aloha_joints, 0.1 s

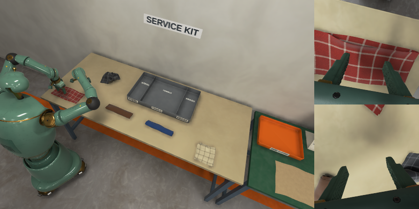R joints 147 55 -107 115 -110 106 -110, 520 -257 149, 24 -1 -97, 71 69 17, 70. L joints 143 8 -109 104 147 -85 106, 442 -14 78, 0 1 -100, 6 100 1, 62. Torso joints 157. Base. Camera -287 -1095 1287, 60 17 -78, 35 -93 7
[2.498, 0.143, -1.896, 1.824, 2.560, -1.489, 1.856, 0.56, 2.573, 0.961, -1.876, 1.999, -1.912, 1.855, -1.920, 0.64, 0.157, 0.000, 0.000, 0.000]

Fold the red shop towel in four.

[2.507, 0.131, -1.904, 1.810, 2.565, -1.474, 1.897, 0.56, 2.575, 0.962, -1.878, 1.980, -1.916, 1.847, -1.963, 0.64, 0.157, 0.000, 0.000, 0.000]
